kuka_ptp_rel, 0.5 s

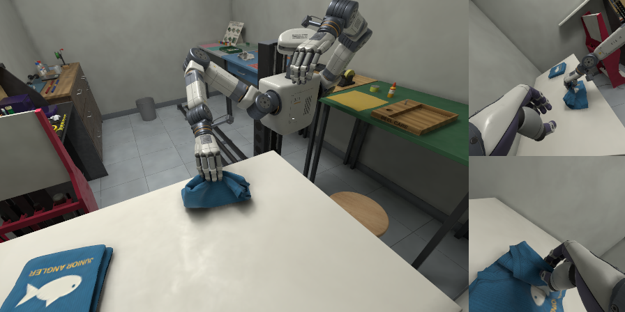R joints 42 143 -63 118 -30 7 150, 346 -614 891, 40 -13 -91, 86 -29 42, 1, tips 17 42 123, 22 59 126, 4 58 126, -13 52 123, -28 52 109. L joints 148 -14 -100 53 -19 55 165, 370 -306 1143, 5 -25 -97, -13 96 -25, 22, tips 15 -28 124, 21 -66 125, 4 -65 125, -13 -67 121, -28 -68 109. Torso joints 430. Base. Camera 853 -847 1362, -70 42 -58, 54 84 -5

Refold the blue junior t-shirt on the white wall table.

R: PTP_REL {A1 18.22, A2 0.19, A3 -12.55, A4 6.15, A5 -4.82, A6 -6.51, A7 -7.39}
R: GRIP(0.0)
L: GRIP(22.9)
